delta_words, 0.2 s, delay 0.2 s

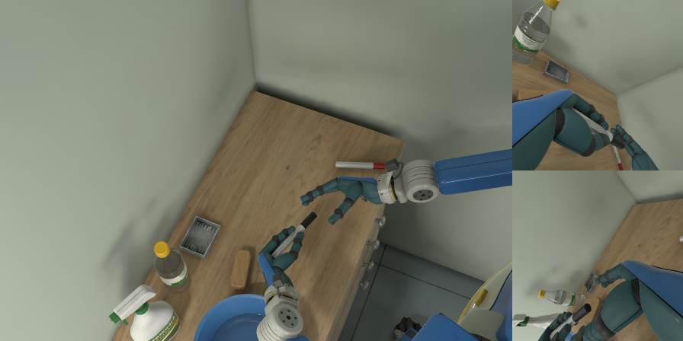R 52 1279 607, -81 4 -59, -49 51 71, 94, tips 16 -7 124, 23 100 126, 7 103 125. L -5 1276 544, 59 8 80, 72 -49 -48, 5, tips 15 -36 124, 24 -55 126, 6 -56 125. Base. Camera 2247, -6 87 48, 100 7 0

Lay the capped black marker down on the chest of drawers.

R left 1 near 2 tipaway 1 tipright 1 close 37t499523500i500484499m500480500 L right 0 close 5t503481493i497512495m500510495
